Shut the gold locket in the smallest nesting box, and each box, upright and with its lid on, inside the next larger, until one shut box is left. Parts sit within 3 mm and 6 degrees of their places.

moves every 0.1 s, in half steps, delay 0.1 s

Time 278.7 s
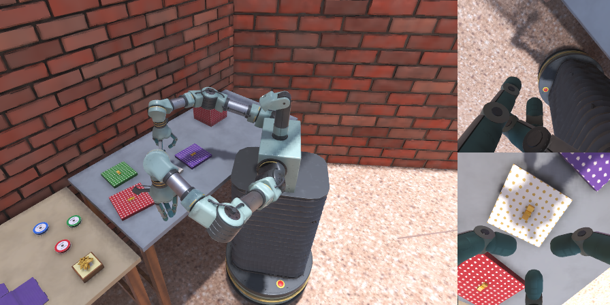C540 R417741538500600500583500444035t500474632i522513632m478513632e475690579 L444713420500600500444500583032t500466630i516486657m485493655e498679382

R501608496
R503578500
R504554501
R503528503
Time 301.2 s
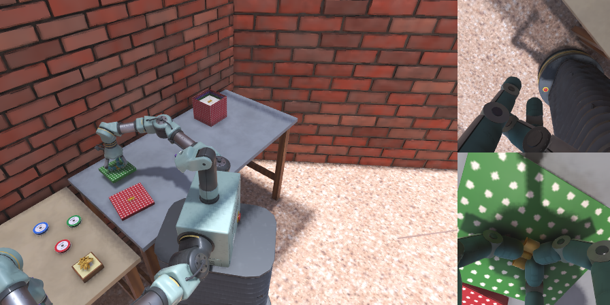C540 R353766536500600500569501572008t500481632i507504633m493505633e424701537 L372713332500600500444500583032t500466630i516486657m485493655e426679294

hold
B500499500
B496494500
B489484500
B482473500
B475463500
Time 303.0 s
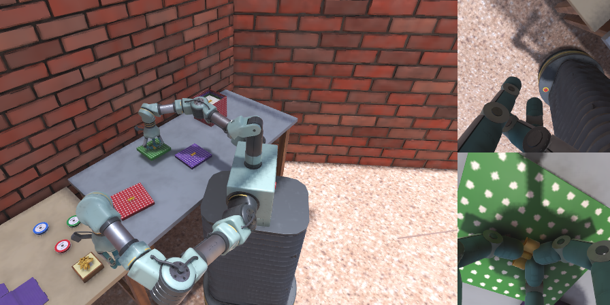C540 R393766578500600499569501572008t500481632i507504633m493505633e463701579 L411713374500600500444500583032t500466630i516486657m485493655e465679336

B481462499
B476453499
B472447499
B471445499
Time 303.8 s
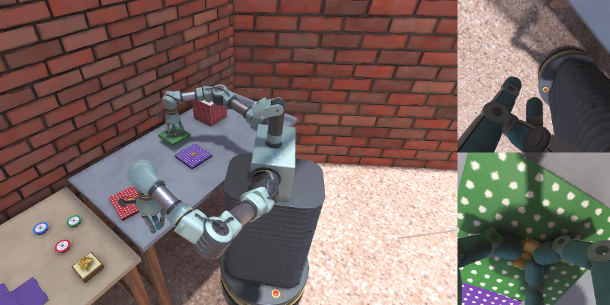C540 R419766613499600499569501572008t500481632i507504633m493505633e490701613 L437713409500600500444500583032t500466630i516486657m485493655e491679370

B488475500
B494487500
hold
hold
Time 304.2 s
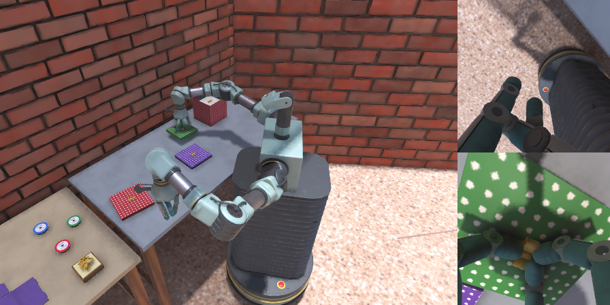C540 R428766624499600499570501572008t500481632i507504633m493505633e498701624 L445713420500600499445500583032t500466630i516486657m485493655e498679381

hold
hold
hold
hold
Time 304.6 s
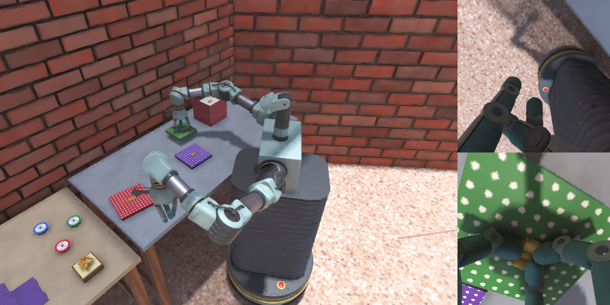C540 R427766623500600500570500572008t500481632i507504633m493505633e498701624 L444714418500600500445500583032t500466630i516486657m485493655e498679381

hold
hold
hold
hold
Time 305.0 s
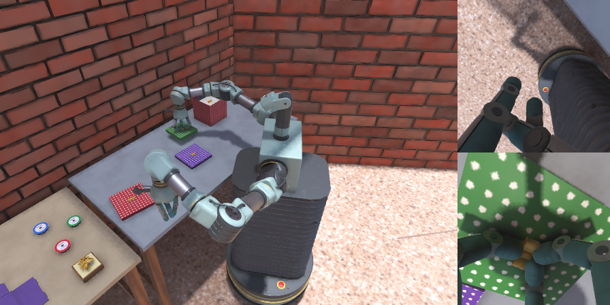C540 R427766624500600499570501572008t500481632i507504633m493505633e498701624 L444713419500600500445500583032t500466630i516486657m485493655e498679381

hold
R503494500t500505498i491494493
R503474500
R503446500
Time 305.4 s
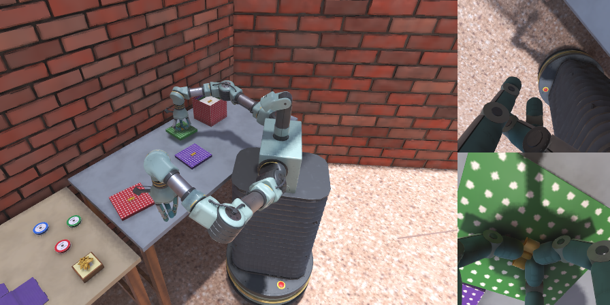C540 R427766623500600500570501572008t500481632i507504633m493505633e498701624 L444713419500600500445500583032t500466630i516486657m485493655e498679381

R503404500
R507372504
R521354522
R540360545501498499500
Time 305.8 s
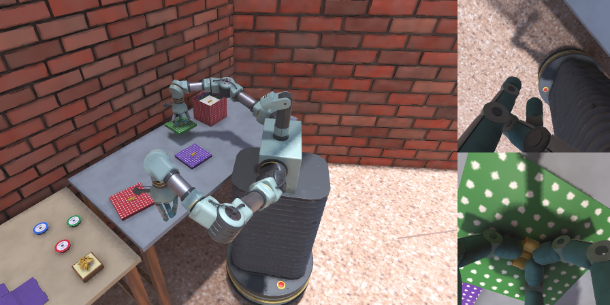C540 R427753624499600500570501572008t500480632i507504633m493505633e499694623 L444713419500600500445500583032t500466630i516486657m485493655e498679381

R566390578
R587426603501498499500
R600458621501498499500
R605476625503496497500
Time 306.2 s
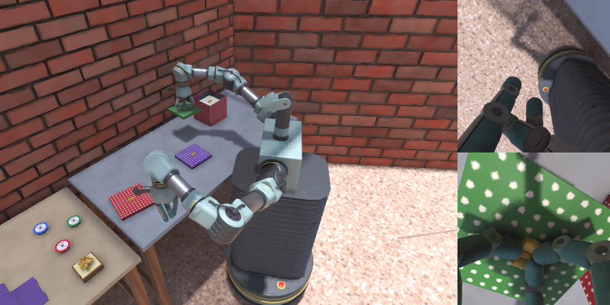C540 R436733635500600500569500572008t500480632i507504633m493505633e506683625 L444713419500600500445500583032t500466630i516486657m485493655e498679381

R602484625
R597488618503496497500
R587488603
R572490584503498500500
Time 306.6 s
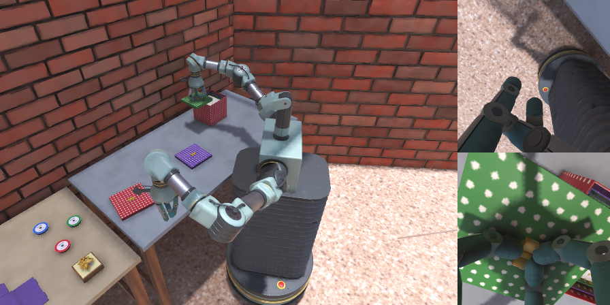C540 R453730656501600501568498574008t500480632i507504633m493505633e519682634 L445713419500600500445500583032t500466630i516486657m485493655e498679381

R550500558503498500500
R532508536
R518510516
hold
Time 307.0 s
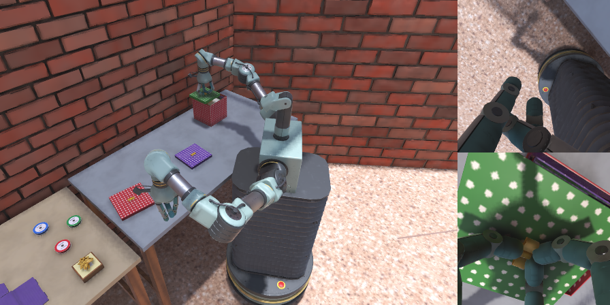C540 R463730668501600502567498575008t500480632i507504633m493505633e526682638 L445713419500600500445500583032t500466630i516486657m485493655e498679381

hold
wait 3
R501496499
hold
R501494496
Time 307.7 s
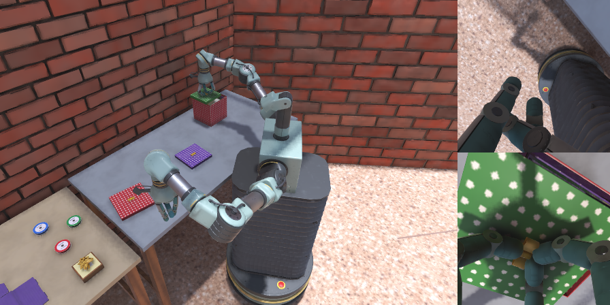C540 R464731669501600503567497575008t500480632i507504633m493505633e526683638 L444713419500600500445500583032t500466630i516486657m485493655e498679381

hold
R503496497
hold
hold
R515496514
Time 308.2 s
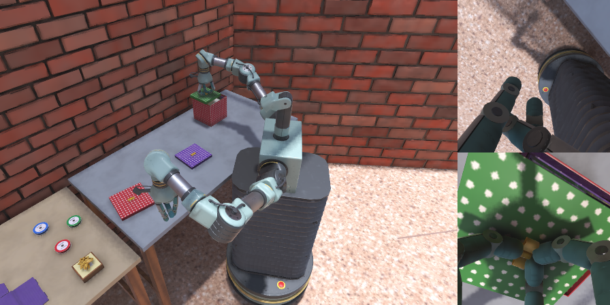C540 R464731669501600503567497575008t500480632i507504633m493505633e526683638 L444713419500600500445500583032t500466630i516486657m485493655e498679381

R528496529e502512507
R535510538
R534528537501498499500i493495494
R525538526
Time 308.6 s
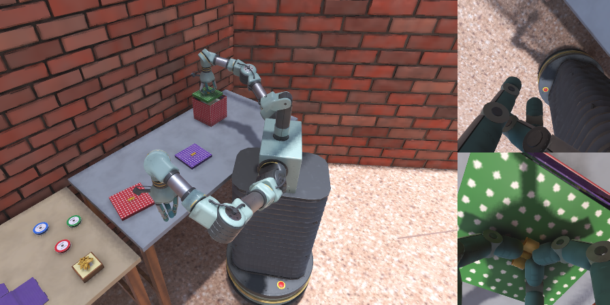C540 R467732674501600503567497575007t500480633i506504633m494504632e528684639 L444713419500600500445500583032t500466630i516486657m485493655e498679381

R513532512
R506520503500500500500
hold
hold
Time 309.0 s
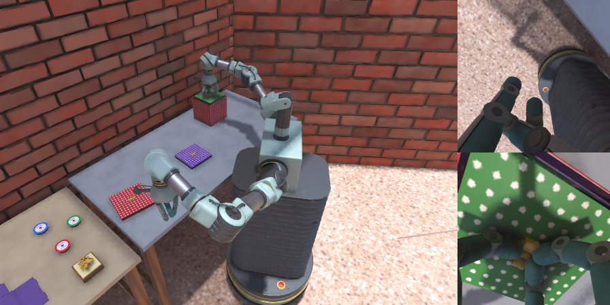C540 R469737676502600503566496575007t500480633i506504633m494504632e530688641 L444713419500600500445500583032t500466630i516486657m485493655e498679381

hold
hold
R501500501499500501500
R500502503496498502500
R499506501
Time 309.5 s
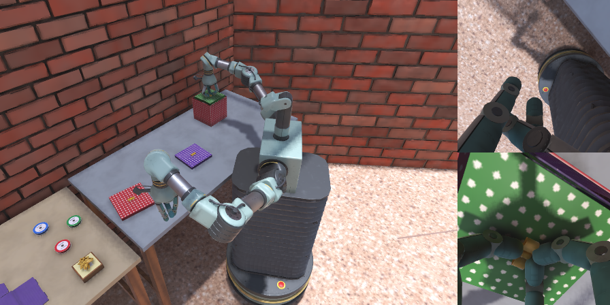C540 R469738676502600503566497575007t500480633i506504633m494504632e530688641 L444713419500600500445500583032t500466630i516486657m485493655e498679381

R500508500
R501510499
R504512498
R504512498
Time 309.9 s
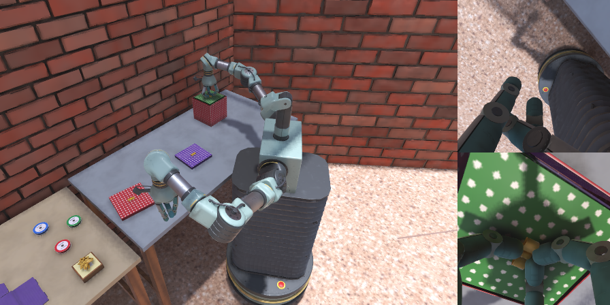C540 R469739677501600501565498576007t500480633i506504633m494504632e529689641 L444713419500600500445500583032t500466630i516486657m485493655e498679381

R504512498
R501510499
R501510499
R501512499
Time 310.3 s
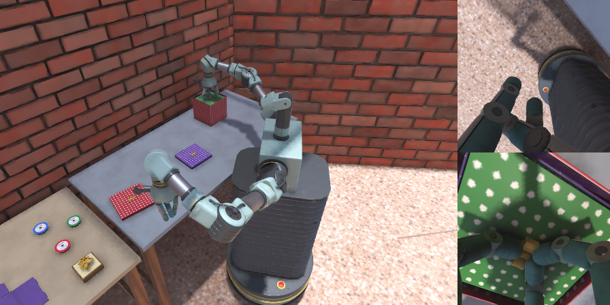C540 R469742677501600501565498576007t500480633i506504633m494504632e530690642 L444713419500600500445500583032t500466630i516486657m485493655e498679381

R504512498
R504512498
R504512498
R503510500
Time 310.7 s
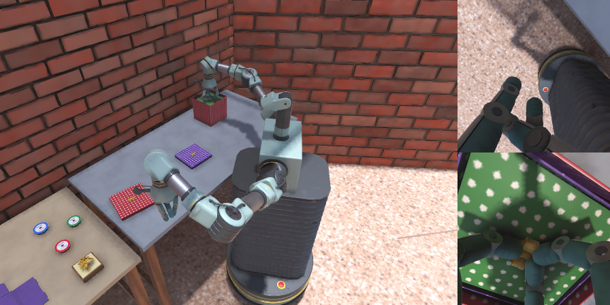C540 R469745677501600501565498576007t500480633i506504633m494504632e530692643 L444713419500600500445500583032t500466630i516486657m485493655e498679381

hold
hold
Rt500506497
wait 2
Rt500504498i495497496m504497496
R504492498t500501500i499499500m501499500
R504474498t500499500i501501500m499501500
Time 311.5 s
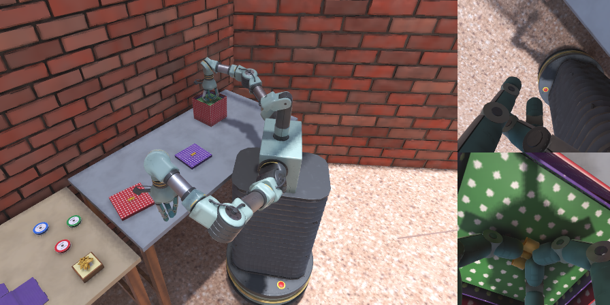C540 R469746677501600501565498576007t500480633i506504633m494504632e531693643 L444713419500600500445500583032t500466630i516486657m485493655e498679381

R503450497t500497500i502501500m498501500
R500414492501504501500t500497499i503502499m497502499
R498390476500510500500t500495500i507504500m493504500
R491402437500526500500t500491500i514508500m486508500
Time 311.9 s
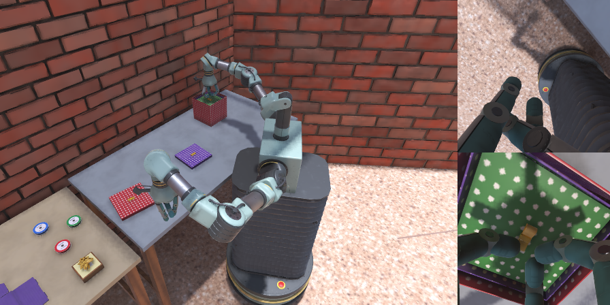C540 R469737677501600501566498575013t500477633i509506632m491506632e530689642 L444713419500600500445500583032t500466630i516486657m485493655e498679381

R482438399500544500500t500495500i513507500
R479488371500556500500t500501500
R477526361500560500500
R477548358499562501500
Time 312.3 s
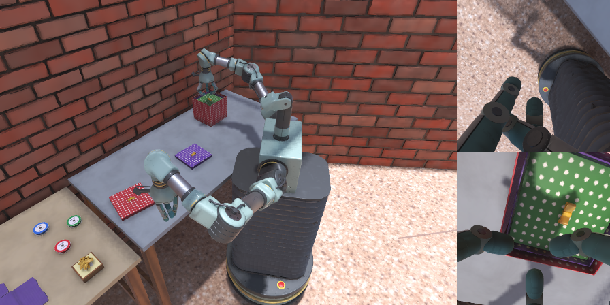C540 R466728660501600501583498556036t500472633i522513632m479513632e531683640 L444713419500600500445500583032t500466630i516486657m485493655e498679381

R477556358499564501500m499500500
R477558358499564501500
R475556356499564501500
R475556356499564501500
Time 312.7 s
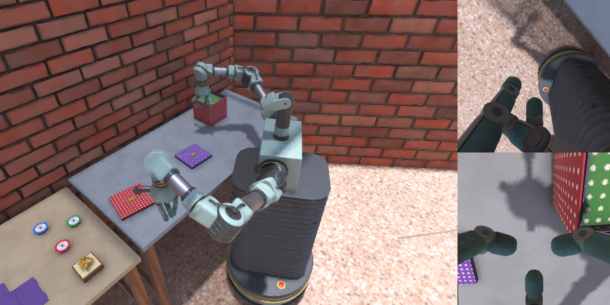C540 R461738636501600501597498523036t500474633i522513632m478513632e531688642 L444713419500600500445500583032t500466630i516486657m485493655e498679381

R475556356499564501500
R477558358499564501500
R477558358497564503500
R477558358497564503500
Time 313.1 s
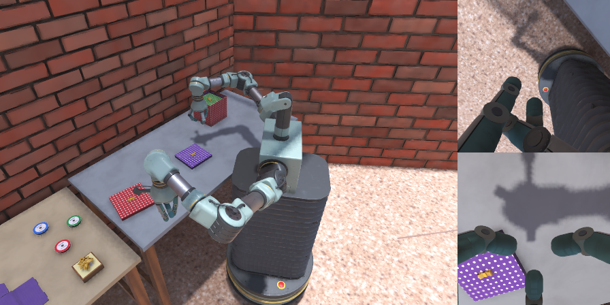C540 R457748611501600501599499486036t500474633i522513632m478513632e522694639 L444713419500600500445500583032t500466630i516486657m485493655e498679381

R477558361499564501500
R478554365499560501500
R479552373499558501500
R482544390499550501500
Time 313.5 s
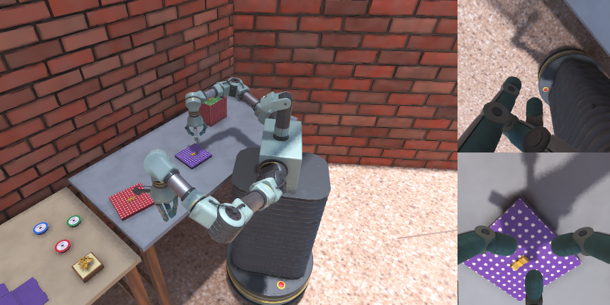C540 R452758587500600501588500452036t500474633i522513632m478513632e509701633 L444713419500600500445500583032t500466630i516486657m485493655e498679381

R486536410499542501500
R491524434499530501500
R493516455500520500500
R498508476500512500500
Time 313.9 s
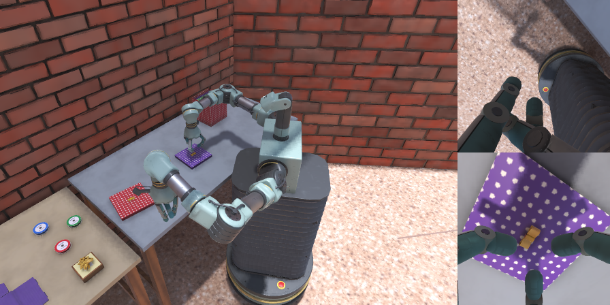C540 R450764572500600500574500433036t500474633i522513632m478513632e498707625 L444713419500600500445500583032t500466630i516486657m485493655e498679381

hold
hold
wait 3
R502498504
hold
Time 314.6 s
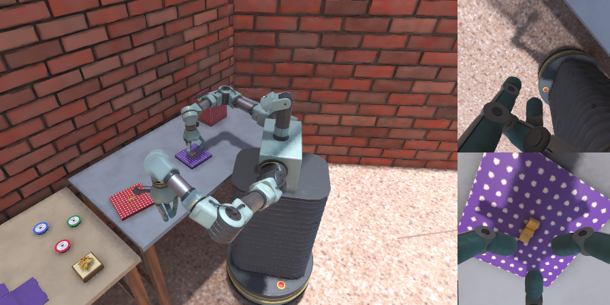C540 R449765570500600500571500430036t500474633i522513632m478513632e496708623 L444713419500600500445500583032t500466630i516486657m485493655e498679381

R502498504
hold
hold
R503514503
R503530503
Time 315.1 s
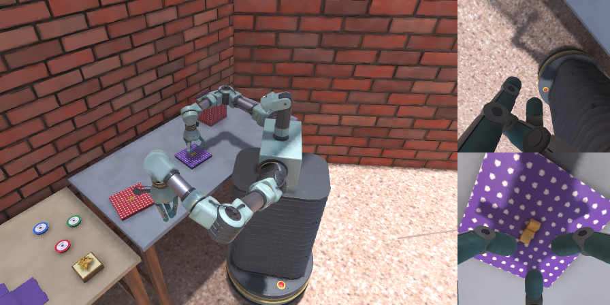C540 R449765570500600500571500430036t500474633i522513632m478513632e496708623 L444713419500600500445500583032t500466630i516486657m485493655e498679381

R504546501
R503548500
R503540500
R503528500
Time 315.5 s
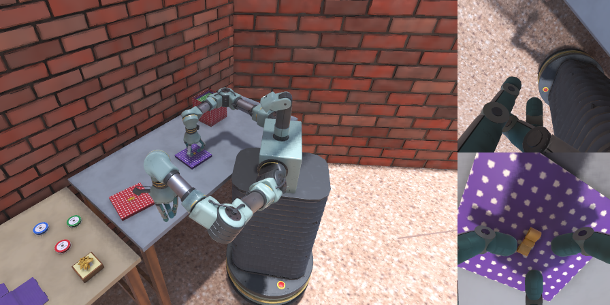C540 R449772570500600500571500430036t500474633i522513632m478513632e496712623 L444713419500600500445500583032t500466630i516486657m485493655e498679381

R501514501
hold
hold
hold
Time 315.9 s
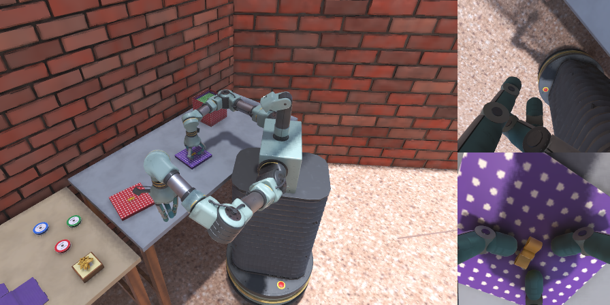C540 R449775570500600500571500430036t500474633i522513632m478513632e496714623 L444713419500600500445500583032t500466630i516486657m485493655e498679381

Rt500505500i496497500m504497500
R501502501
hold
R503502500t500503500i496498500m504498500
R504504501i496498500m504498500
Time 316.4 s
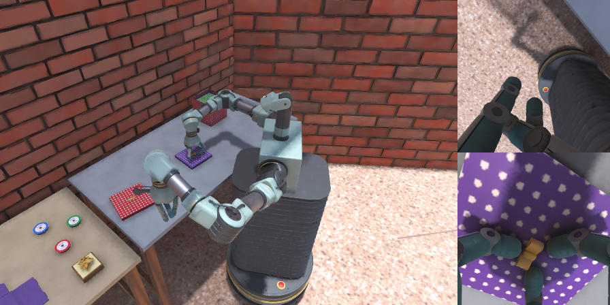C540 R449776570500600500571500430027t500479632i519511632m481511632e496714623 L444713419500600500445500583032t500466630i516486657m485493655e498679381

Rt500503500
Rt500503500i496498500m504498500
Rt500503501i496498501
Rt500503501i499499501m499500501
